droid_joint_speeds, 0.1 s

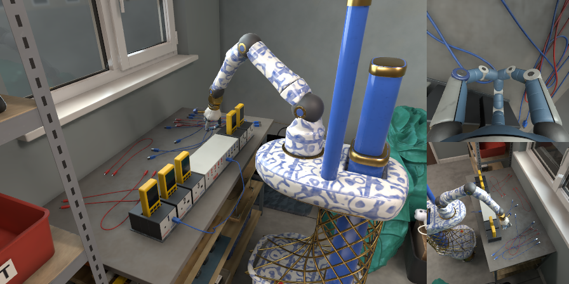R joints 18 49 -5 94 6 19 61, 597 -217 806, 28 -13 -95, 4 -99 15, 0, tips 0 -7 133, 5 3 135, -6 5 133. Torso joints 528. Base. Camera -124 1055 1501, 43 -77 -47, -88 -47 -4

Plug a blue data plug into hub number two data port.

[0.00, 0.00, 0.00, 0.00, 0.00, 0.00, 0.00, 0.87, 0.000, -0.220, 0.121, 0.240, 0.140, 0.161, -0.230, 0.130, 0.161, 0.000, 0.000, 0.000, 0.00]
